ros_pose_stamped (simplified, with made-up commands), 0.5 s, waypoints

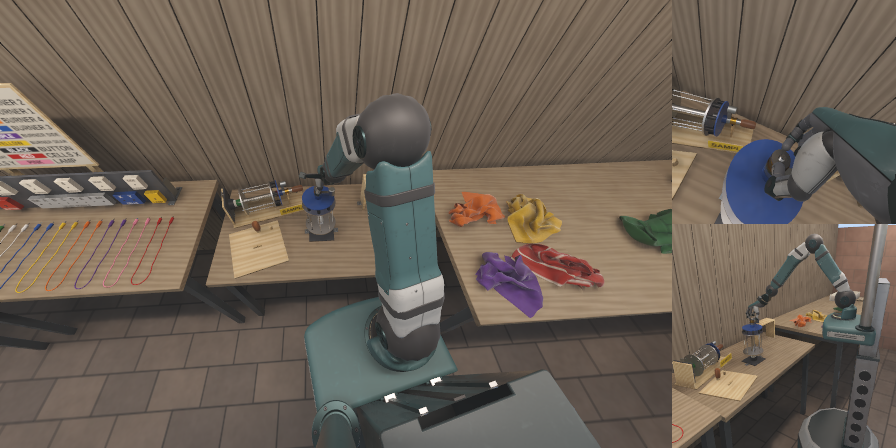R 627 61 295, 10 29 -95, 94 -33 0, 13, tips 17 24 107, 18 61 109, 6 44 68. Camera 10 154 926, 56 -15 -82, -26 -96 0
pose: {position: {x: 0.6274, y: 0.0607, z: 0.2951}, orientation: {x: -0.805, y: -0.573, z: -0.126, w: 0.091}}
gripper: {position: 0.0132}
thumb: {thumb_x: 0.0169, thumb_y: 0.0241, thumb_z: 0.1068}
index: {index_x: 0.0179, index_y: 0.0608, index_z: 0.1085}
middle: {middle_x: 0.0062, middle_y: 0.0438, middle_z: 0.0677}

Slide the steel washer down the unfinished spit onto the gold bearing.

pose: {position: {x: 0.6272, y: 0.0606, z: 0.2925}, orientation: {x: -0.805, y: -0.573, z: -0.126, w: 0.091}}
gripper: {position: 0.0113}
thumb: {thumb_x: 0.0169, thumb_y: 0.0251, thumb_z: 0.1067}
index: {index_x: 0.0179, index_y: 0.0599, index_z: 0.1085}
middle: {middle_x: 0.0062, middle_y: 0.0439, middle_z: 0.0675}
